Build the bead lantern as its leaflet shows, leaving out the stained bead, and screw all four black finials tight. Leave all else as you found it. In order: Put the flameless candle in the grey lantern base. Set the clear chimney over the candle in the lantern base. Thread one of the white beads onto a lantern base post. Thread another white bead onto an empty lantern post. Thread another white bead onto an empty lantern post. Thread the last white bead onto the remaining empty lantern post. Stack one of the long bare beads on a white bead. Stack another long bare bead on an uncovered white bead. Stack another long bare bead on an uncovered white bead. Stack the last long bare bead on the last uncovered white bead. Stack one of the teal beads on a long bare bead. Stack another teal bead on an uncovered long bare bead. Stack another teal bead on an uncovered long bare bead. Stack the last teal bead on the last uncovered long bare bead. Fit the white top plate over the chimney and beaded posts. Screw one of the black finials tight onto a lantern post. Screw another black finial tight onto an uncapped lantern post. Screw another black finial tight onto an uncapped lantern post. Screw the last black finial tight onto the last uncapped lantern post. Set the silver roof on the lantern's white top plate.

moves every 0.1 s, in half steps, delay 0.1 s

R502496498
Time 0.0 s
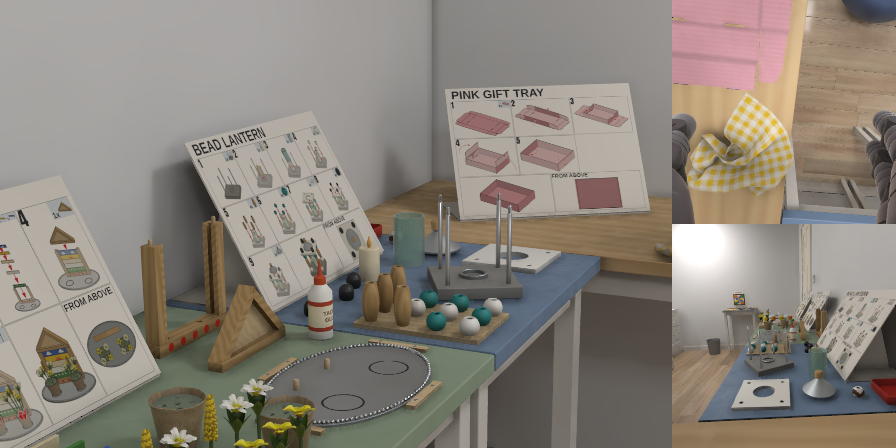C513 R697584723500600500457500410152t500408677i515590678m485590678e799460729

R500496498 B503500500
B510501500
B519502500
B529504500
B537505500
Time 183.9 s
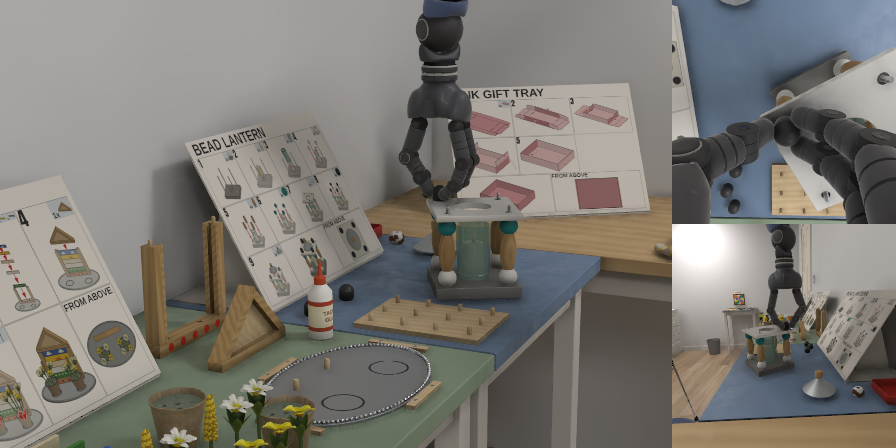C513 R539592719500600500576500435014t500480676i515515677m485517678e637453729

R504496500500602500500
R504496498500600500500
R504496498500600500500
R504496498500602498500
R504496496502602498500
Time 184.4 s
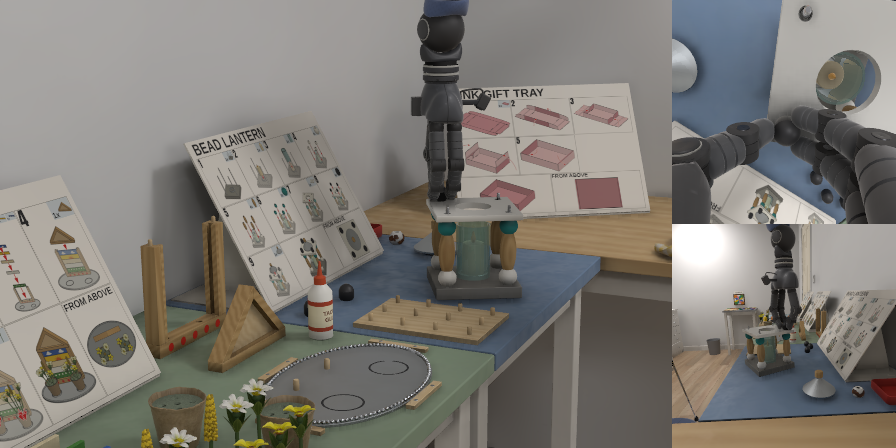C513 R540592720500600500493500400014t500481676i515515678m485518678e640463735

R504498496502602500500
R504496496500600500500
R502496496500598500500
R502498496500598498500
R502496494500598500500
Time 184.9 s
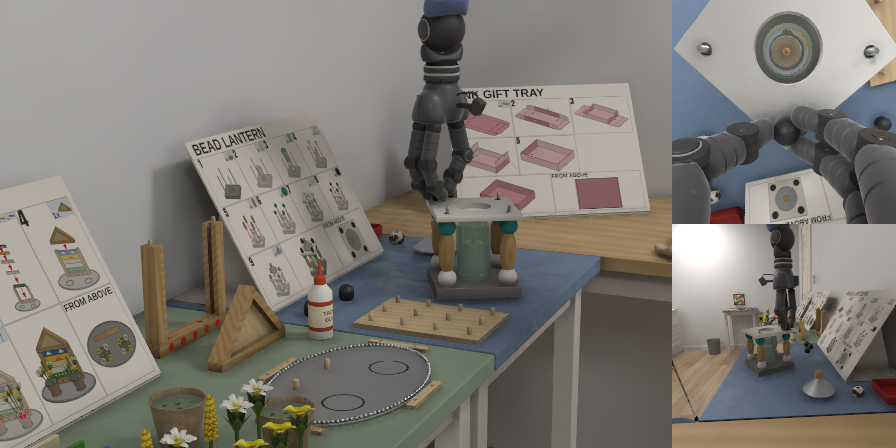C513 R540592719500600500422500437013t500480676i515515678m485517678e642469738

R502496494500598500500
R502496496500596500500
R500496496500596500500
R500496496500596500500
R500496496500598500500
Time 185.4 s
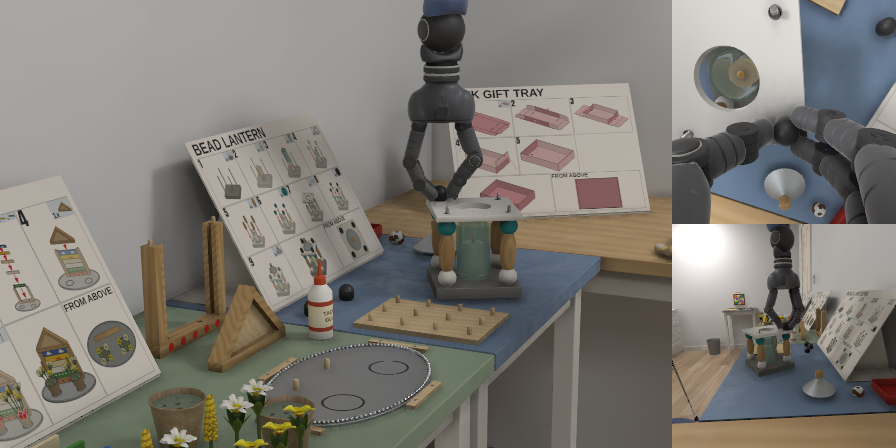C513 R540592719500600500402500522013t500480676i515515677m485517678e643476741

R500496496500580500500
R500496496500542500500
hold
hold
hold
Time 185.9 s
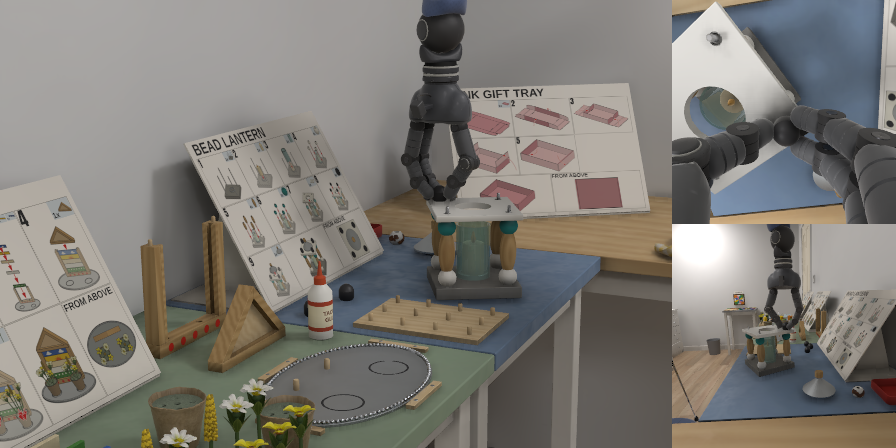C513 R540592718500600500422500563013t500480676i515515677m485517678e643479742

Rt500510496i500493497m500490496
Rt500504499i500497499m500496499
Rt500499500i500501500m500501500
Rt500498500i500502500m500502500
Rt500497500i500504500m500503500
Rt500496500i500504500m500504500
Rt500489500i500514500m500513499
Rt500491500m500513499
Rm500509499
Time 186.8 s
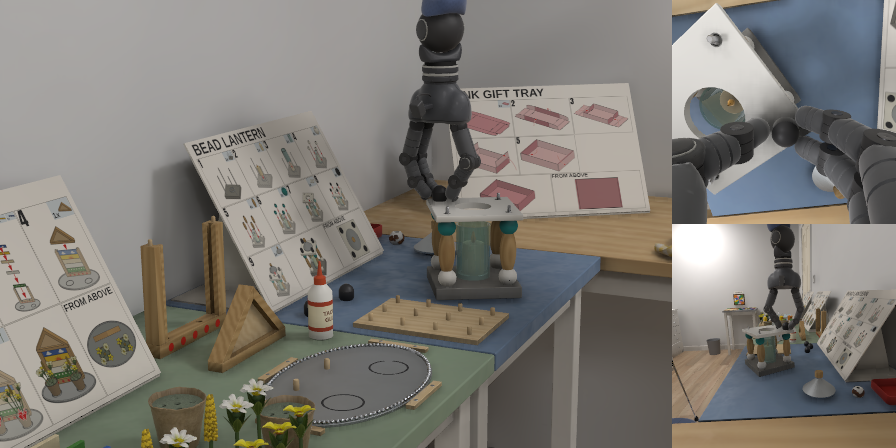C513 R540592718500600500422500563026t500474676i515521678m485523678e642479742

Rm500503500
R502498498500496500500
R504494498500464500500
R504488500500426500500
R504488500500408500500
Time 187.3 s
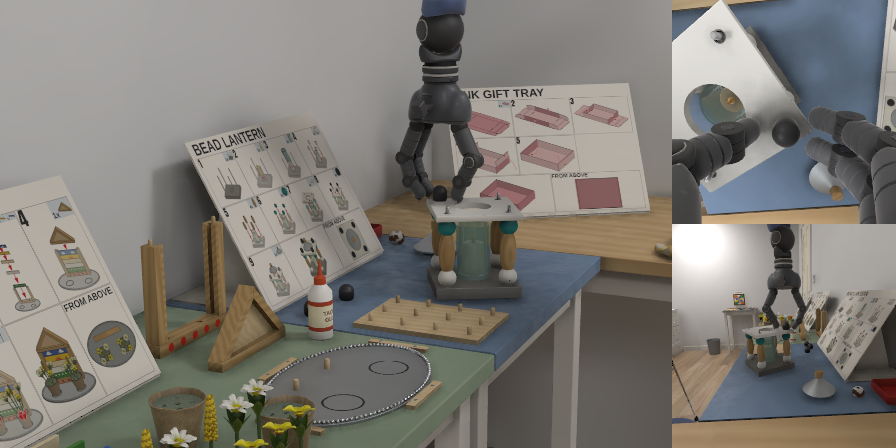C513 R540592718500600500416500554042t500467676i515531678m485532678e642478742

R506494500500404500500
R504496500500402500500
R504496502500402500500
R502496502500404500500
R502496500500402502500
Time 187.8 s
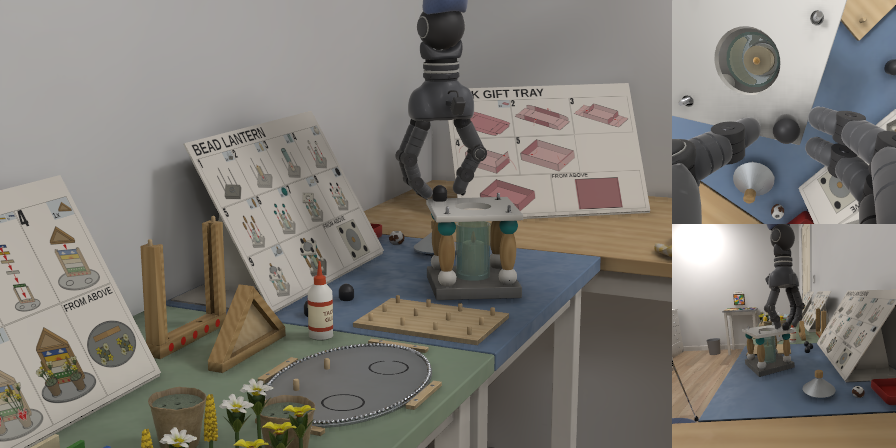C513 R540591719500600500405500470042t500467676i515531678m485532678e642472739

R502496500500402502500
R502496500500402500500
R500496500500404500500
R500496500500404500500
R502496500500402502500
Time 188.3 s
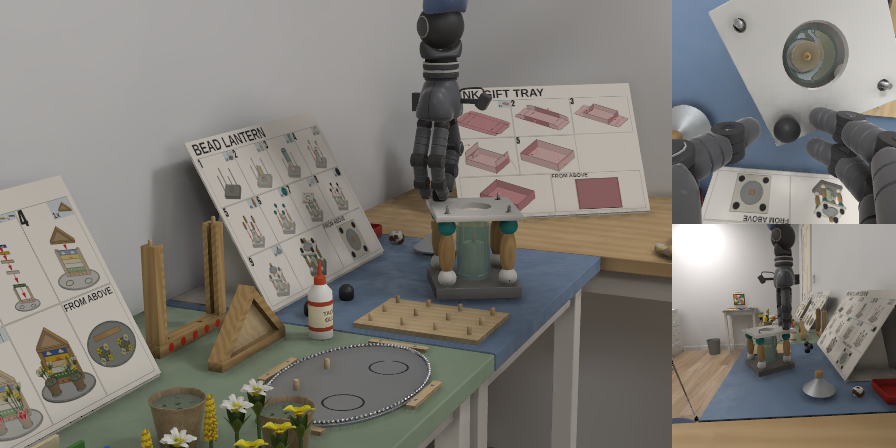C513 R540591719500600500472500404042t500467676i515531678m485532678e641463735

R500496500500398502500
R500498498500398500500
R500496498500400500500
R500496498500398502500e486466478
R500494498500398502500
